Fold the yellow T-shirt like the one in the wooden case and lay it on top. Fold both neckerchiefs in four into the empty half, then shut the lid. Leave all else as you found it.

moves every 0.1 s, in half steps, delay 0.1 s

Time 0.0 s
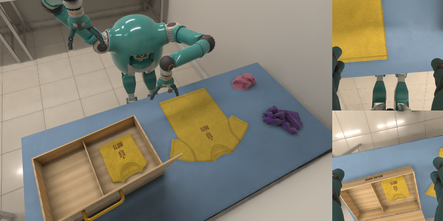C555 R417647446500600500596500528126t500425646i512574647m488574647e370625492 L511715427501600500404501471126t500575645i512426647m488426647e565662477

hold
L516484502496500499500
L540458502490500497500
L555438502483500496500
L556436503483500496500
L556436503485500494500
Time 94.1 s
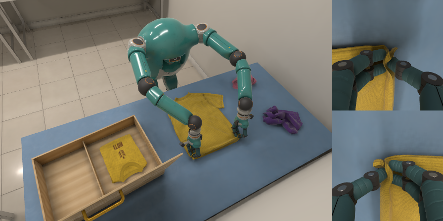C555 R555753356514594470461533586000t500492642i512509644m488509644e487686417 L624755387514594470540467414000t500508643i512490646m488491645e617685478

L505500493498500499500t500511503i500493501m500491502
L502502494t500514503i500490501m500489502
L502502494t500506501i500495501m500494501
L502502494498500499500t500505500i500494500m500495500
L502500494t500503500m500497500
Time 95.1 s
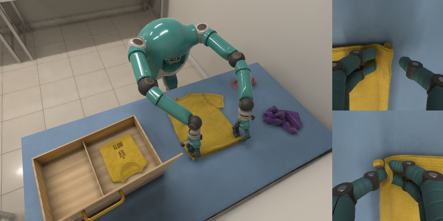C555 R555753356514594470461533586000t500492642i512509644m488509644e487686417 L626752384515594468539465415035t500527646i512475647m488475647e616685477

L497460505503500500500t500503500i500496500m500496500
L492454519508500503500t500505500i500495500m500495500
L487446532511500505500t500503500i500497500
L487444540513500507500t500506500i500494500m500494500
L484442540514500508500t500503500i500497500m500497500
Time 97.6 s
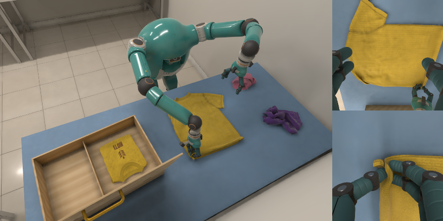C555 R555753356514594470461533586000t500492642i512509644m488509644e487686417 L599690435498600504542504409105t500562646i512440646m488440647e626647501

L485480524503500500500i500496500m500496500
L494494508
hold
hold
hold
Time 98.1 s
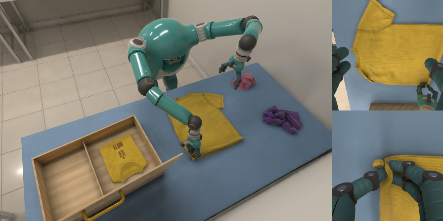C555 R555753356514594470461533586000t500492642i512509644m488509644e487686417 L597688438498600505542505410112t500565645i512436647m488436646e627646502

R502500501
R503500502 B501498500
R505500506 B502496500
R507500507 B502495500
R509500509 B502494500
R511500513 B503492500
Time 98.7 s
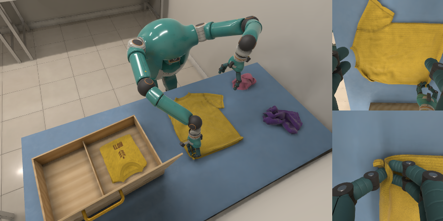C555 R555753356514594470461533586000t500492642i512509644m488509644e486686415 L596688436498600505542505410112t500565645i512436647m488436646e625646501

R512500514 B504491500
R515502513 B504490500
R517500517 B504489500
R518498520 B505488500
R519498521 B505487499
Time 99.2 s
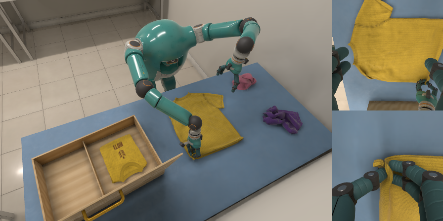C555 R555753356514594470461533586000t500492642i512509644m488509644e483685411 L592688432498600505542505410112t500565645i512436647m488436646e621646496

R520502520 B505486499
R520502520 B505486500
R521500522 B506485500
R524500525 B506485500
R523500523 B506485500
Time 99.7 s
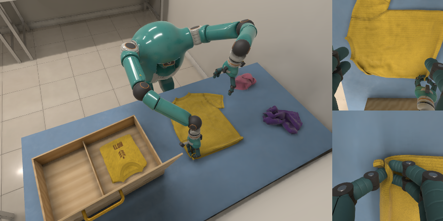C555 R554753356514594470461533586000t500492642i512509644m488509644e481685406 L586688426498600505542505409112t500565645i512436647m488436646e615646490

R523500523 B506484500
R523498523 B506484500
R523500523 B506485500
R523500523 B506485500
R524500522e519492508 B506486500
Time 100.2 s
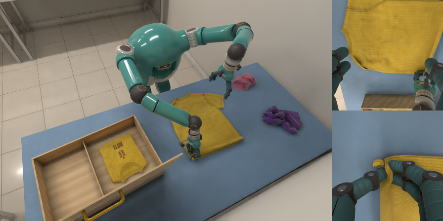C555 R554753356514594470461533586000t500492642i512509644m488509644e478684401 L580688420498600505542505409112t500565645i512436647m488436646e609646483

R520500520 B505486499
R518500520 B505487499
R516500519 B505488500
R517500517 B505489500
R517500514 B504489500
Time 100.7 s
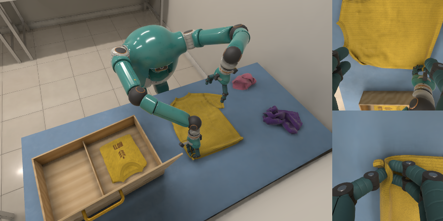C555 R554753355514595470461533586000t500492642i512509644m488509644e477683398 L574688414498600505542505409112t500565645i512436647m488436646e604646478

R515500513 B503490500
R511498513 B503492500
R509498511 B503494500
R509500509 B502495500
R507502505 B501496500
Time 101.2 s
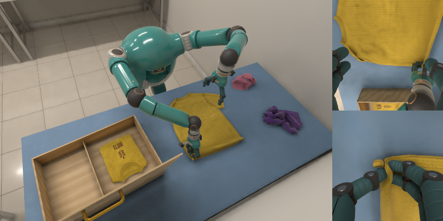C555 R554753355514595470461533586000t500492642i512509644m488509644e476683396 L571688411498600505542505409112t500565645i512436647m488436646e600646475

R502500504
B500499500
R502500501
hold
hold
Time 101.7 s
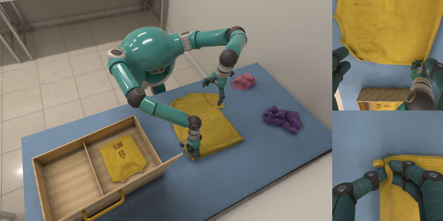C555 R554753355513595470461533586000t500492642i512509644m488509644e476683396 L570688410498600505542505409112t500565645i512436647m488436646e600646474

hold
L485510504500514500500t500498500i500502500m500502500
L470522508500528500500t500497500i500504500m500504500
L463526510500532500500t500493501i500503501m500503501
L465526512497532500500t500497500i500503500m500503500
L465524512497532500500t500495501i500505501m500505501
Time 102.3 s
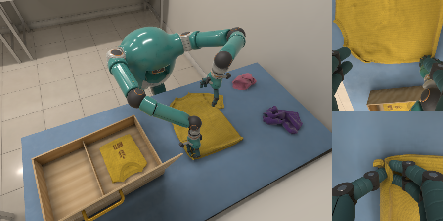C555 R554753355513595470461533586000t500492642i512509644m488509644e476683395 L564692412499600505524505403104t500560646i512439647m488439647e600647473

L465524512500532500500t500488501i500511501m500511501
L463526510500532500500t500499500i500499500m500500499
L464526509500532500500t500494500i500506500m500506500
L466524510500532500500t500504499i500499499m500499499
L465526512499532502500t500499500i500502500m500504500
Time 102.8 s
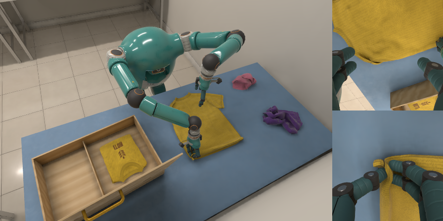C555 R554753355513595470461533586000t500492642i512509644m488509644e476683395 L555699415501600504494504400090t500553646i512446647m488446647e600650471

L465526512499532502500t500488500i500510500m500512500
L465524512500532500500t500498500i500501500m500502500e493502490
L464524509500532500500t500491500i500507500m500507500
L464526509500532500500t500504500i500500499m500499500
L465526512499532502500t500498500i500504500m500504500
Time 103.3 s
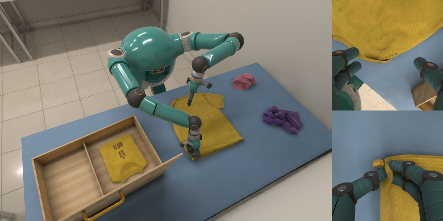C555 R554753355513595470461533586000t500492642i512509644m488509644e476683396 L545706418501600503464504407077t500547646i512452647m488453647e598652467

L465524512497532500500t500503500i500500499m500501500
L465524512498532499500t500496499i500504500m500504500
L466526510500532500500t500501499i500499500m500500499
L471528506500530500500t500497500i500503500m500502500
L475530507500530500500t500501500i500501500m500499500
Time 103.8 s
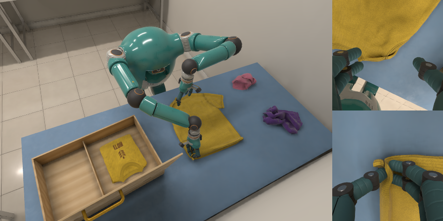C555 R554753355513595470461533586000t500492642i512509644m488509644e476683396 L535713421502600502438503422075t500547646i512454647m488456647e595655462

L480530508500528500500t500497500i500503500m500503500
L480528508500528500500m500501500
L479528505499528502500t500496500i500504500m500504500
L479530505500530500500t500498500i500502500m500501500e492512487
L478530507500530500500t500495500i500504500m500504500e488508486
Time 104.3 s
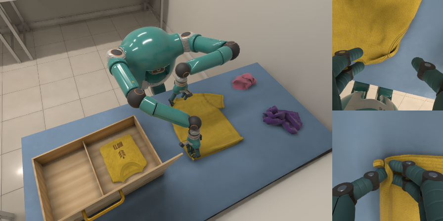C555 R554753355513595470461533586000t500492642i512509644m488509644e476683396 L530721422502600501419502442069t500544646i512458647m488458647e593659458

L478528507500528500500t500498500i500501500m500501500e490514486
L480530508500528500500t500496500i500504500m500504500e489516485
L479530505500528500500t500499500i500501500m500501500
L479528505500528500500t500496500i500503500m500503500
L480530508500530500500t500499500i500501500m500501500
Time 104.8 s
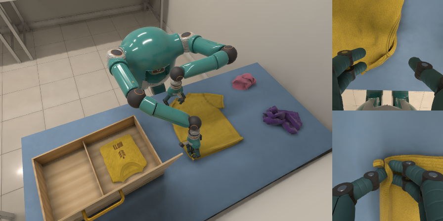C555 R554753355513595470461533586000t500492642i512509644m488509644e476683395 L524729424503600501406503466062t500540646i512461647m488461647e590663454

L480530508500530500500t500496500i500503500m500503500
L481528506500526500500t500501500i500501500m500501500
L488516503500516500500t500501500
hold
L500500500
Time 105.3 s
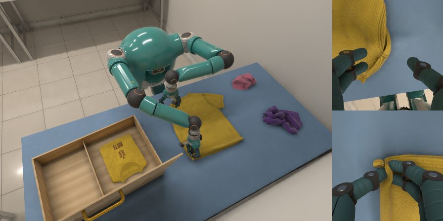C555 R554753355513595470461533586000t500492642i512509644m488509644e476683395 L519735426503600500401503487059t500539646i512462647m488463647e587667451

hold
L500502500500502500500t500499500
L503510507500508500500t500495499i500503499m500503499
L503518512500516500500t500497500i500504500m500503500
L507522515498522499500t500494499i500505499m500505499
L506524516500522497500t500487498i500511499m500511499
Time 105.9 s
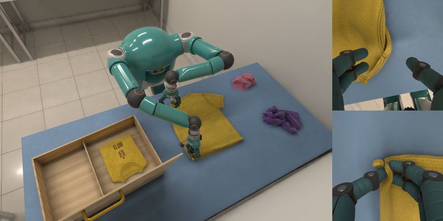C555 R554753355513595470461533586000t500492642i512509644m488509644e476683395 L520737427503600500400503495053t500536645i512465646m488465646e589669451

L506524516500522497500t500497500i500502500m500502500
L504524515501522498500t500491498i500507499m500507499
L506522516501522498500t500503501i500500501m500500501
L506522516498522499500t500500501i500502501m500502501
L504522515498522499500t500499501i500501501m500501501
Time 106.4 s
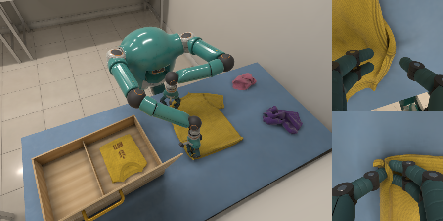C555 R554753355513595470461533586000t500492642i512509644m488509644e476683395 L522744432505600499401505516038t500527644i512472646m488472646e590672451

L504524515501522498500t500498501i500503500m500503500
L506524516501522498500t500496499i500504499m500504499
L506522516500520497500t500489497i500510498m500509498
L505522511498512499500t500501500i500501500m500501500e500504500
L501522506500504500500t500503501i500498501
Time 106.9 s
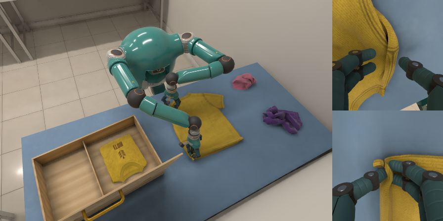C555 R554753355513595470461533586000t500492642i512509644m488509644e476683395 L523750436506600498407506535025t500521644i512479646m488478645e591675451

L500520503
L502522501
L502520501
L500520503
L500512503
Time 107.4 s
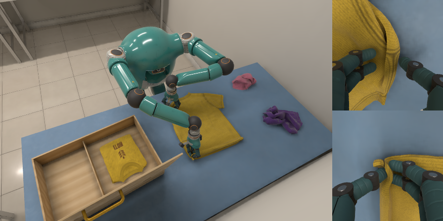C555 R554753355513595470461533586000t500492642i512509644m488509644e476683396 L523756437506600498407506536033t500526645i512475647m488476646e591678451

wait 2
Li500501500
Lt500496499i500504499m500503500
Lt500498500i500502500m500502500
Lt500494499i500505499m500504499
Lt500498500i500502500m500502500
Lt500494498i500506498m500505499
Lt500485495i500512496m500512497
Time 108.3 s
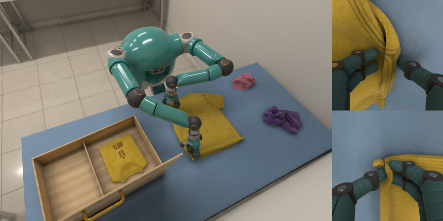C555 R554753355513595470461533586000t500492642i512509644m488509644e476683396 L523757437506600498407506536025t500521645i512479646m488479646e591679451

Lt500481493i500515495m500515495
Lt500484493i500514495m500514495
L500502500t500492497i500508498m500508498
Lt500499501i500503501m500503501
Lt500501502i500501501m500501501
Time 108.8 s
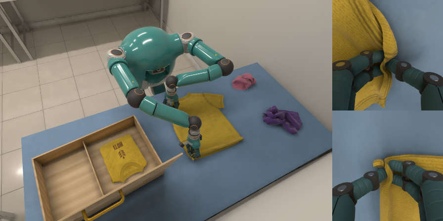C555 R554753355513595470461533586000t500492642i512509644m488509644e476683396 L523757437506600498407506536000t500506639i512492642m488492642e591679451

Lt500499501i500502500m500502500
L500502500i500503500m500502500
Lt500497500m500503500
Lt500495498i500506498m500505498
Lt500492497i500508497m500508497
L500502500t500489495i500510496m500510496
Lt500486493i500512495m500512495
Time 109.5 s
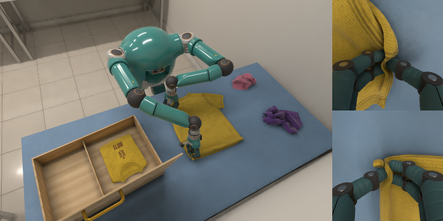C555 R554753355513595470461533586000t500492642i512509644m488509644e476683396 L523757437506600498407506536000t500506642i512493644m488493644e591679451

L500502500t500481489i500517492m500517492
Lt500480488i500518491
Li500519491
Lt500480487m500517491
Lm500518491
Lt500479487
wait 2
L498488503i500519490
L497474505
L495468507
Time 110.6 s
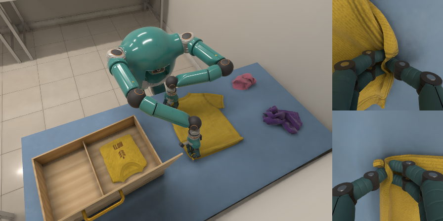C555 R554753355513595470461533586000t500492642i512509644m488509644e476683396 L523756437506600498407506536000t500505642i512493645m488494644e591678451

L497470508
L497470508
L497468508
L500468507
L505468506
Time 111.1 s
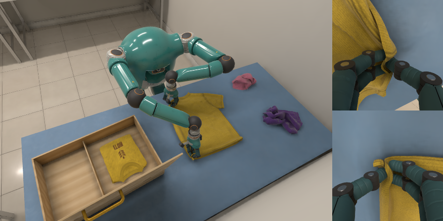C555 R554753355513595470461533586000t500492642i512509644m488509644e476683396 L522747439506600498407506536000t500505642i512493645m488494644e591673452

L510468507
L509468509
L509470509e507474515
L509468509
L509468509
